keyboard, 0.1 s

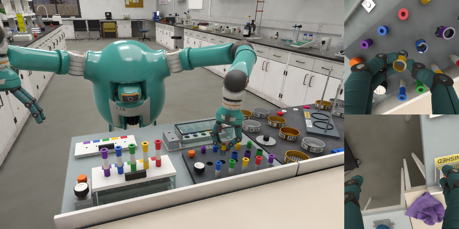R -455 290 603, 0 100 -1, 99 0 15, 126, tips 0 -75 146, 12 74 147, -12 74 147. L 188 439 706, -5 100 2, 90 5 -43, 10, tips 0 14 146, 12 -13 147, -12 -13 147. Camera 527, 0 41 91, 100 -1 0

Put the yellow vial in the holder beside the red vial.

L> a1 r10 w22 q1 x10 thumb 0 1 0
